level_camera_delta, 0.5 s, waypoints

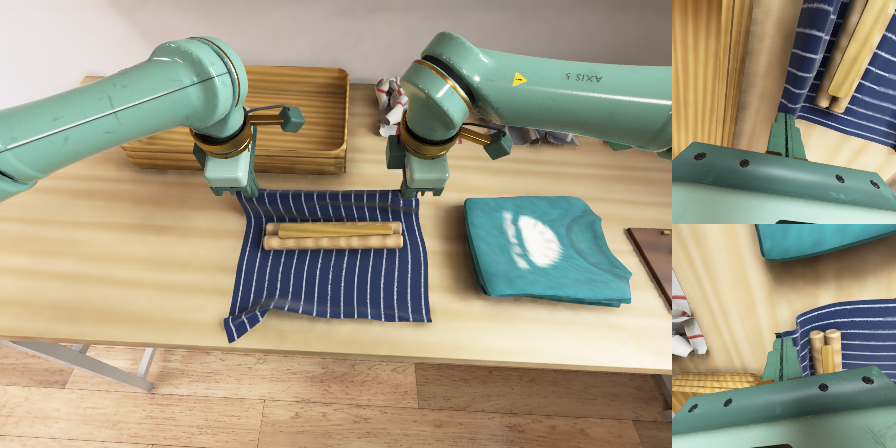R 115 392 348, 2 98 19, 1 19 -98, 1. L -136 391 349, 0 98 19, 2 19 -98, 1. Base. Head 3 54. Camera 1237, 0 81 58, 100 0 0

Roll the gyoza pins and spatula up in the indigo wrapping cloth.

R500484476513499500499 L499484476513500499499 B500500500
